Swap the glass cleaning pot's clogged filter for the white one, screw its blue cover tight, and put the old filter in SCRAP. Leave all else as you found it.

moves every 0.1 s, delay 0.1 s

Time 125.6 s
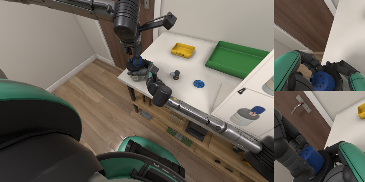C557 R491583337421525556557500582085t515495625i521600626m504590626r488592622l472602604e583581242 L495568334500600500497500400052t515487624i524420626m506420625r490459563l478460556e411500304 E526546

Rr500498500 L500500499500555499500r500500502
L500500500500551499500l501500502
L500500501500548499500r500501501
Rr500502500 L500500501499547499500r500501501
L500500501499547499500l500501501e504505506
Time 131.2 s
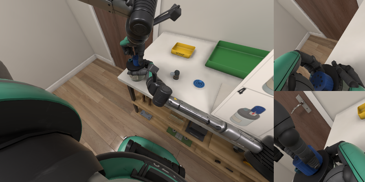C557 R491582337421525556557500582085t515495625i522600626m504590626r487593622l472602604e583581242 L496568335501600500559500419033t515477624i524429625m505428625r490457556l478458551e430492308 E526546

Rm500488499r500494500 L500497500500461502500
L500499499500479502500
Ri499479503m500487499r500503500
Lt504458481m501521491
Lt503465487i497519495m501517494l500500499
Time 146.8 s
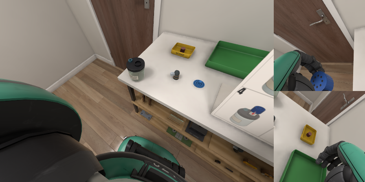C557 R619537322505600505434500575043t515517624i521576626m504576625r487576622l473578610e616520229 L488502352500600500499500400034t516477624i524429625m506428626r489456556l478458551e415487297 E526546

R531519472496497505500
R521515479497498503500
R511508489498499502500
R503503496
hold
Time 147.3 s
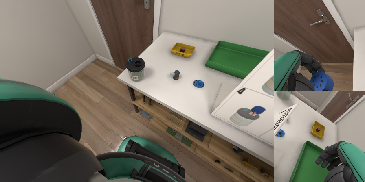C557 R629544312500600501431499573043t515517624i521576626m504576625r487576622l473578610e618524225 L488502352500600500499500400034t516477624i524429625m506428626r489456556l478458551e415487297 E526546

Lt502468489
hold
hold
R501499500
hold
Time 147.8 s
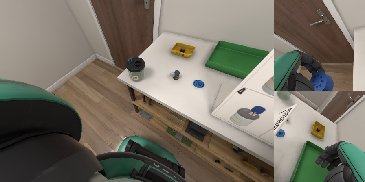C557 R629544312500600500431499573043t515517624i521576626m504576625r487576622l473578610e618524225 L488502352500600500499500400034t516477624i524429625m506428626r489456556l478458551e415487297 E526546

hold
hold
B500497500
B498490500
B496478501
B493467501
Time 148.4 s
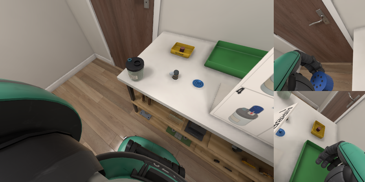C558 R629543312500600500431500573043t515517624i521576626m504576625r487576622l473578610e619523224 L488503352500600500499500400034t516477624i524429625m506428626r489456556l478458551e416487296 E526546

B492458501
B491452501
B490448502
B490448502
B491451502
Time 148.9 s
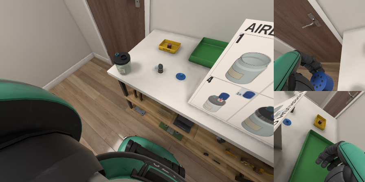C557 R629544312500600500431499573043t515517624i521576626m504576625r487576622l473578610e617523225 L488502352500600500499500400034t516477624i524429625m506428626r489456556l478458551e414487297 E526546

B492456502
B493464501
B495475500
B497487500
hold
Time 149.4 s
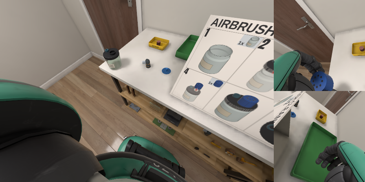C557 R629544312499600501432499573043t515517624i521576626m504576625r487576622l473578610e617524226 L488502352499600500499500400034t516477624i524429625m506428626r489456556l478458551e414487298 E526546

hold
hold
R501500499
hold
hold
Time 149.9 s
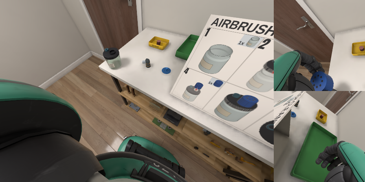C557 R629544312500600500431499573043t515517624i521576626m504576625r487576622l473578610e617523225 L488502352500600500499500400034t516477624i524429625m506428626r489456556l478458551e414487297 E526546

hold
R505488497
R514478492
R529478485
R540490479
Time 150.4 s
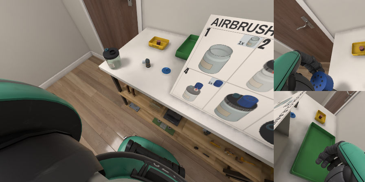C557 R633538310500600501431499573043t515517624i521576626m504576625r487576622l473578610e617521226 L488502352500600500499500400034t516477624i524429625m506428626r489456556l478458551e415487297 E526546

R542509478
R536527482
R524543488
R513552494499501499500
R507556497e507523485
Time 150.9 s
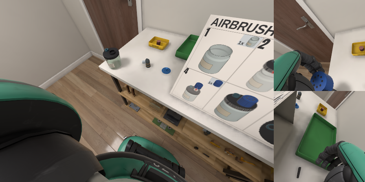C557 R650552302500600500432500573043t515517624i521576626m504576625r487576622l473578610e617525226 L488502352500600500499500400034t516477624i524429625m506428626r489456556l478458551e415487297 E526546

R505556497
R504554498
R503550498
R502537499
R501523499
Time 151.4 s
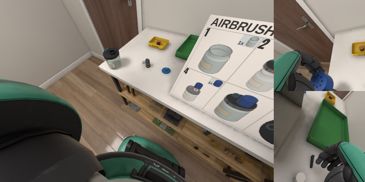C557 R652578300500600500432500573043t515517624i521576626m504576625r487576622l473578610e619535222 L488502352500600500499500400034t516477624i524429625m506428626r489456556l478458551e414487297 E526546

R500510500
hold
hold
hold
R498505499
R496511498
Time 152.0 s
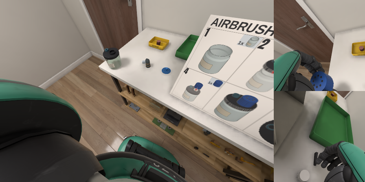C557 R652581300500600500432500573043t515517624i521576626m504576625r487576622l473578610e619536222 L488502352500600500499500400034t516477624i524429625m506428626r489456556l478458551e415487297 E526546

R495517498
R495518498
R496517499
R498515500
R499513500
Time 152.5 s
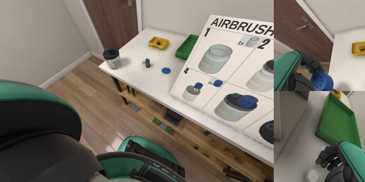C557 R650589300500600500432500573043t515517624i521576626m504576625r487576622l473578610e619540218 L488502352500600500499500400034t516477624i524429625m506428626r489456556l478458551e415487297 E526546

R500512500
R500510500e500500501
R500507500
R501503499
hold
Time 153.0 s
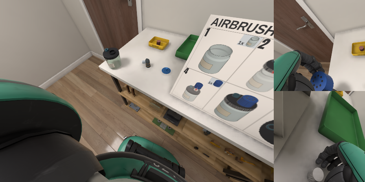C557 R650595300500600500432500573043t515517624i521576626m504576625r487576622l473578610e619541219 L488502352500600500499500400034t516477624i524429625m506428626r489456556l478458551e415487297 E526546

hold
hold
Rt500506501i500493500m500494500r500494500l500497499
Rt500511501i500488500m500488500r500488500l500491499
Rt500512500i500488500m500488500r500488499l500489500
Rt500506500m500494500r500494499l500495500
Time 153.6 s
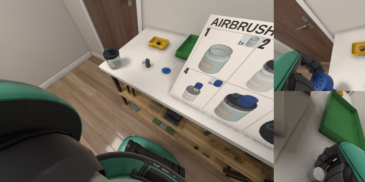C557 R650595300500600500432500573024t515527625i521565626m504565626r487565622l473570609e619541219 L488502352500600500499500400034t516477624i524429625m506428626r489456556l478458551e415487297 E526546

Rt500501499i500498499r500497500l500495500 Lt501468489m500517493
Rt501507498i500495498m500499499r500495500l500493500
Rt501514496i500493498m500497498
Rt502518495i500490497m500496498
R500497500 Lt505468490
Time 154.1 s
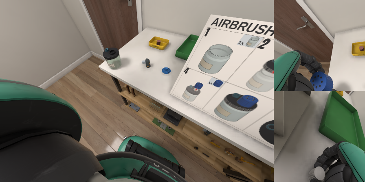C557 R650595300500600500432500573020t515529624i521564626m504564625r487559621l473561609e619541219 L488502352500600500499500400034t513477624i524430625m507428625r489456556l478458551e415487297 E526546

R500493500i499489497m501495499r500499500l500499500
R499487500
R499482500
R502476498500499500500m500495498
R506470494500497500500
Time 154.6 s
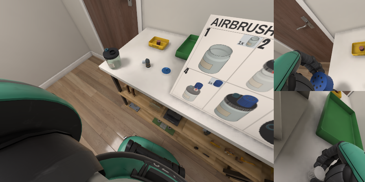C557 R650589300500600500432500573020t515529624i521564626m504564626r487558621l473560609e619540218 L488502352500600500499500400034t514478625i524430625m507429625r489456556l478458551e415487297 E526546

R509461489500495500500 Lt504466489m499516494
R510454485500493500500
R499454491500494500500
R479461505500498500500
R463468517499502500500e502492490
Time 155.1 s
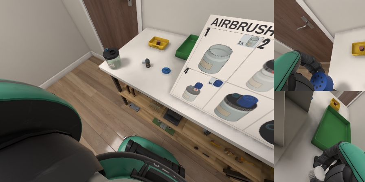C557 R650567296500600501426500567019t515529624i521564626m504563625r487558621l473560609e620532219 L488502352500600500499500400034t514478625i524430625m506429625r489456556l478458551e415487297 E526546

R456472522499504500500e502492492
R454473523500505501500e501493497
R453474524500505501500e499495501
R454474524500505501500e498493507
R454475524500504500500e497493511 Lt505467488
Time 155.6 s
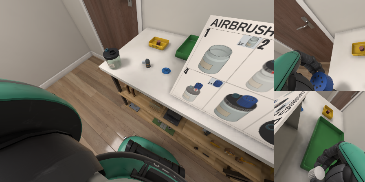C557 R629555307500600500431500573019t515529624i521564626m504563625r487558621l473560609e620529217 L488502353500600500499500400034t514478625i524430625m506429625r489456556l478458551e415487297 E526546

R454474524501504500500e497490513
R454474524501505500500
R454474524500505501500
R454473524500504501500
R454474524500504500500
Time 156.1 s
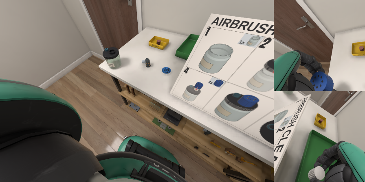C558 R603540321500600499438500578019t515529624i521564626m504563625r487558621l473560609e617523227 L488502352500600500499500400034t515478624i524430625m506429625r489456556l478458551e415487297 E526546

R454474524501505500500
R454474524501505500500e485483525
R454474524500505500500e482481525
R453475523500504500500e479481527
R452479522500504500500e478483525
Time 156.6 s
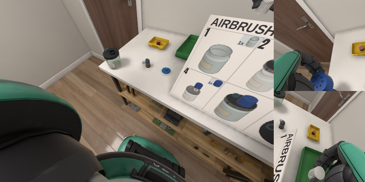C557 R580527333500600499444501583019t515529624i521564626m504563625r487558621l473560609e608515241 L488502352500600500499500400034t515478624i524430625m506429625r489456556l478458551e415487297 E526546

R450482520501504500500
R448489517501504500500
R446495514501504500500
R444503510500503500500
R445512505500502500500e485498513
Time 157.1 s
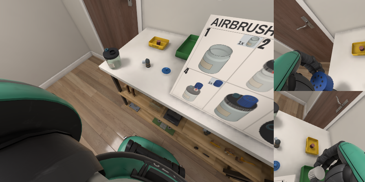C557 R553523342500600500450500587019t515529624i521564626m504563625r487558621l473560609e597509252 L488502352500600500499500400034t515478624i524430625m506429625r489456556l478458551e415487297 E526546

R447520500e489501510
R450526497e492504508
R452530494
R453533492
R454533491
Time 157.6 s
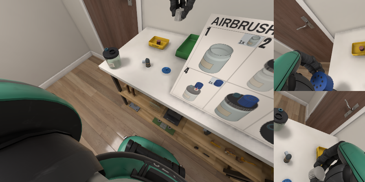C558 R529534340500600500451501587019t515529624i521564626m504563625r487558621l473560609e593510256 L488502352500600500499500400034t515478624i524430625m506429625r489456556l478458551e415487297 E526546

R454533491
R454534492e484504512
R454533492e482503512
R454533491e480506513
R459530492
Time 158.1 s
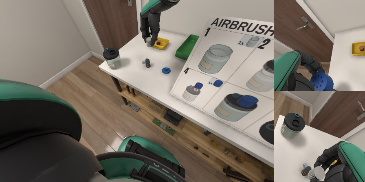C557 R506552336500600500450500587019t515529624i521564626m504563625r487558621l473560609e586513262 L488502352500600500499500400034t515478624i524430625m506429625r489456556l478458551e415487297 E526546

R468524494
R480514496t501515496i499488496
R491506498
hold
hold
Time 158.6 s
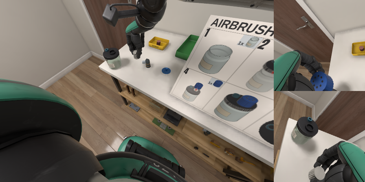C557 R494561334500600500450500587019t515529624i521564625m504563625r487558621l473560609e578517267 L488502353500600500499500400034t515478624i524430625m506429625r489456556l478458551e415487297 E526546

hold
R501500500500501500500 B501503500
B503513500
R499500500 B506528499
B509542499
B511552499
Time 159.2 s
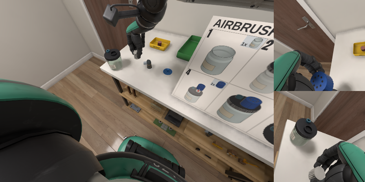C557 R494560334499600500451500587019t515529624i521564625m504563625r487558621l473560609e575517269 L488502352499600501499500400034t515478624i524430625m506429625r489456556l478458551e411487300 E526546

B512558499
B512559499
B511555499
B510547499
B508535499
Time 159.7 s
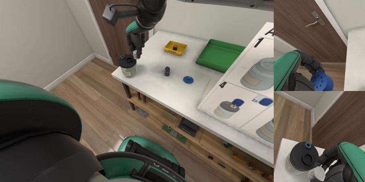C558 R494561334500600500451501587019t515529624i521564625m504563625r487558621l473560609e579517266 L488503353500600500499500400034t515478624i524430625m506429625r489456556l478458551e415487297 E526546

B505520500
hold
hold
hold
hold
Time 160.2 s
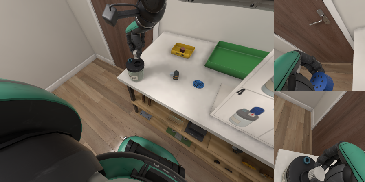C557 R494561334500600500451500587019t515529624i521564625m504563625r487558621l473560609e578517267 L488502353500600500499500400034t515478624i524430625m506429625r489456556l478458551e414487297 E526546

hold
Lt503467489i497518494m500515495
hold
hold
R500506500
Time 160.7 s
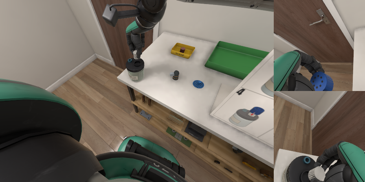C557 R494561334500600500451500587019t515529624i521564625m504563625r487558621l473560609e578517267 L488502353500600500499500400034t515478624i523430625m506429625r489456556l478458551e415487297 E526546

R499513501
R498516501
R499514500
R500509500
hold
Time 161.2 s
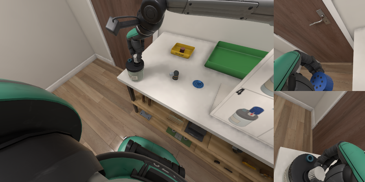C557 R494566334500600500451500587019t515529624i521564625m504563625r487558621l473560609e578519267 L488502353500600500499500400034t515478624i523430625m506428625r489456556l478458551e415487297 E526546

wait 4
R499499500
hold
hold
hold
R500500499
R499501499
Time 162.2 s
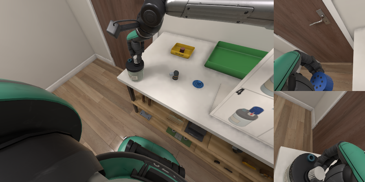C557 R493567335500600500451500587019t515529624i521564625m504563625r487558621l473560609e578520267 L488502353500600500499500400034t515478624i523430625m506428625r489456556l478458551e415487297 E526546

R499502499
R500504499
R500505500
R500505500
R500505500
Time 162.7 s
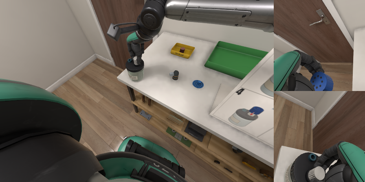C557 R493569334500600500451500587019t515529624i521564625m504563625r487558621l473560609e578521268 L488502353500600500499500400034t515478624i523430625m506429625r489456556l478458551e415487297 E526546

R500505499
R500505499
hold
hold
R500499500
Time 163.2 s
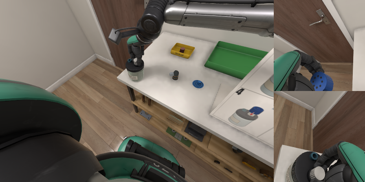C557 R493571334500600500451500587019t515529624i521564625m504563625r487558621l473560609e578522268 L488502353500600500499500400034t515478624i523430625m506428625r489456556l478458551e415487297 E526546

hold
hold
hold
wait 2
Rt501508498i499494498m500498499 L500504498500497500500
Rt501500500i500499500m500499500 L500510495500494500500
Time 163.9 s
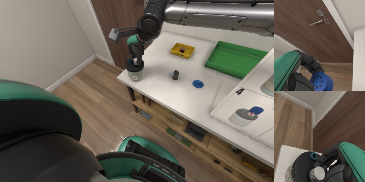C557 R493571334500600500451500587020t515529624i521564625m504563625r487558621l473560609e578522268 L488503352500600500501500400034t515478624i523430625m506428625r489456556l478458551e415487297 E526546

R500499500t500499500i500501500m500501500r500501500l500501500 L500516493500491500500
R500498500t500499500i500502500m500502500r500502500l500502500 L499519492500489500500
R499493500t500499500i500502500m500503500r500503500l500503500 L499521492500488500500t502466488m500516495
R499487499t500498500i500503500m500503500r500504500l500504500 L500520491500488500500t502465487
R500480499500501501500t500492500i500508500m500508500r500511500l500513500 L500520491500488500500
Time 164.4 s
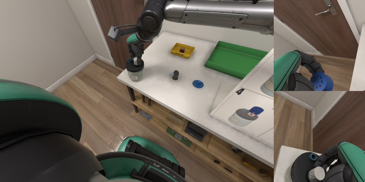C557 R493568334500600500451500587026t515526624i521567626m503567625r487561621l473563609e578521268 L488513349500600500519500402034t514478624i523430625m506428625r489456556l478458551e414488297 E526546

R502477499500503504500t500488500i500512500m500513500r500517500l500517500 L500520491500488500500t504464487i498520494m500518494
R506482498501509513500t500484500i500516500m500516500r500520500l499519500 L500521491500488500500t505463486m499519493
R509490496501515522500t500483500i500517500m500517500r500516501l501515500 L500521491500488501500t506462486m499519493
R511497495502519528500t500482500i500517500m501517500r500519500l500517496 L501521491500488501500t506461485
R511500495502520529500t500483500i500517500m501517500r500516499l500515494e534524480 L501520492500488500500i498521493e506502505
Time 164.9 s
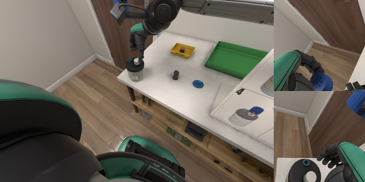C557 R495561333474596504470488595073t515503625i521591626m504590625r487589622l472591608e588524263 L488524344500600501540501408034t514478624i523430625m506428625r489456556l478458551e416487298 E526546

R510503494501520529500t500486499i500513499m500514500r500514499l500512494 L500520492499488500500
R509505494501519529500r500509500l500507497 L499520491499488500500
R509507494501519529500r500506500 L499521491500488500500
R509510494501520529500 L500521491500488500500
R508514494502520529500m500501500 L500521491500488500500
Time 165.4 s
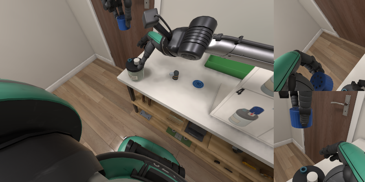C557 R498562331434572523513481597096t515489623i521604625m504604625r487605621l472603603e600544252 L487534340500600500559500419034t514478624i523430625m506428625r489456556l478458551e419487300 E526546

R508518494502520529500 L500520492500488500500
R507520494501520529500 L499520492500488500500
R506521494501520528500 L500520491500488500500
R503526496502518525500e477557468 L500521491500488500500e509503507
R500531499502515521500 L499520492500488500500e509504508
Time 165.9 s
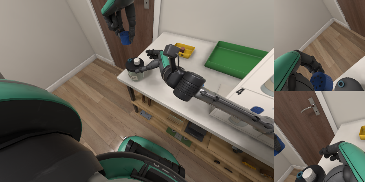C557 R501571329420534550551494586096t515489623i521604625m504605626r487605621l472603603e595575237 L487545336500600501575500434034t514478624i523430625m506428625r489456556l478458551e423488303 E526546

R496528501501509513500 L499516493499490500500
R496521502 L500512495499493500500
R497511502 L500507497
R499505501 L500502499500499500500
R500501500
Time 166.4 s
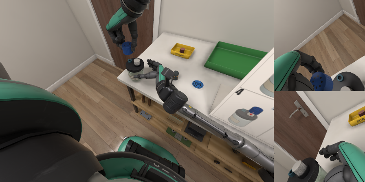C557 R500580330421525556558500582096t515489623i521604625m504605626r487605621l472603603e588584231 L487551334500600500581500442034t514478624i523430625m506428625r489456556l478458551e426489305 E526546

hold
Lt506461484m500519492
hold
L501500500
hold
Lt505460484
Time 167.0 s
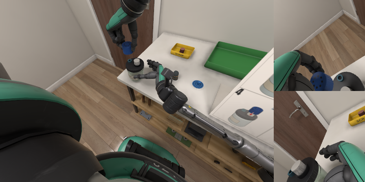C557 R500580330421525556558500581096t515489623i521604625m504605626r487605621l472603603e588585231 L488551334500600500581500442034t515478624i523430625m507428625r489456556l478458551e426489305 E526546

L500499500t505459483i498522493m498520492
Lt505458482
Lt505457482i498523492
R497500501 Lt505457481m500521492
R493501504
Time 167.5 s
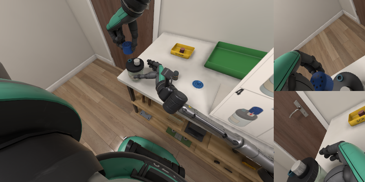C557 R500580330421525556558500581096t515489623i521604625m504605626r487605621l472603603e588585231 L488551334500600500581500442033t516477624i524430625m505429625r489456556l478458551e426489305 E526546

R488503507
R484504509 Lt504463487i496520494m500517494
R483504510 Lt504467489i496518495m500515495
R484504510e486502513
R486504509 Li498518495
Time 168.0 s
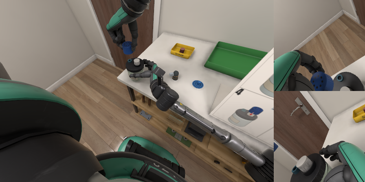C557 R493581334421525556558500582096t515489623i521604625m504605626r487605621l472603603e581587236 L488551334500600500581500442034t516478625i523430625m507429625r489456556l478458551e426489305 E526546

R489503508
R493501505
Lt503465487i498519494m499516494
hold
hold
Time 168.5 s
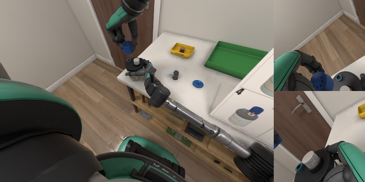C557 R489582337421525556558500581096t515489623i521605625m504605626r487605621l472603603e578587238 L488551334500600500581500442034t516478624i524430625m506429625r489456556l478458551e426489304 E526546

hold
R499500499t500506501i500501500m500498500r500497500l500499500 L500502499t503467489i498518495m500515495
Rt500508501m500496500r500494500l500498501 L500505499
Rm500496500 L499507500
Rt500505500i500499500m500495500r500494500 L499508500
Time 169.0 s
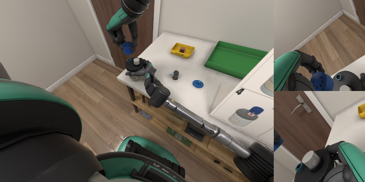C557 R489582337421525556558500581095t515494624i521606624m504603625r487602621l472602603e578587238 L488552334500600500581500442034t516478624i524430625m506429625r489456556l478458551e426489305 E526546

Rt500499500m500495500r500494500 L499509500
Rt500499500m500495500r500494500 L499510499
Rm500495500r500494500l500503499 L498510499
Rm500495500r500499500 L498509499
Rm500495500 L499507500
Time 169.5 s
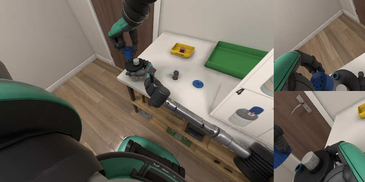C557 R489582337421525556558500582090t515494624i521603625m504595625r487593621l472603603e578587238 L487556334500600500581500442034t516478624i524430625m506429625r489456556l478458551e426490305 E526546

Rm500495500 L500505500
Rt500520502i500493502m500496500r500499500l500499501
Rt501539500i499483504m500492500r500497501l500498501
Rt503553494i499475503m500487498r500496501l500498501
Rm500486498r500495500
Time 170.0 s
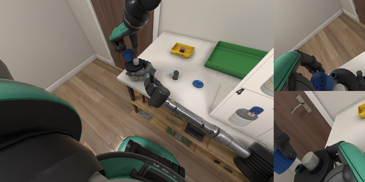C557 R489582337421525556558500582085t515497624i521601626m504593626r487593621l472601604e578587238 L487559334500600500581500442034t516478624i524430625m506429625r489456556l478458551e426491306 E526546

Ri499475503m500486498r501493500l500501500 L500500500
L504501500
Rr500496500l500499501 L509502501
R500500500t503552493r500497500l500497501 L514503502
L516505502
Ri500476503l500501500 L513508502
